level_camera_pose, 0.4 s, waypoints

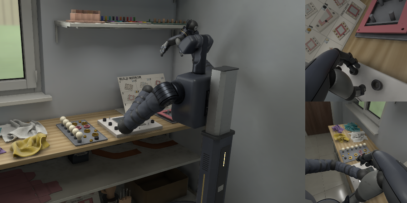R 124 234 1800, -6 87 -49, -99 0 13, 96, tips 15 -12 123, 21 106 124, 4 106 125, -13 107 122, -28 104 102. L 9 671 1953, -1 100 0, -4 0 -100, 40, tips 15 -19 124, 24 -75 125, 6 -74 125, -10 -41 66, -21 -39 59. Base. Camera 1503, 1 28 96, 100 -5 0
R531558700494587451401500513096t500500500i500500500m500500500r500500500l500500500 L502668738499600500496500400040t500500500i500500500m500500500r500500500l500500500 B500500500

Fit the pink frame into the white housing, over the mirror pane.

L520668758498600498447497415040i500500501
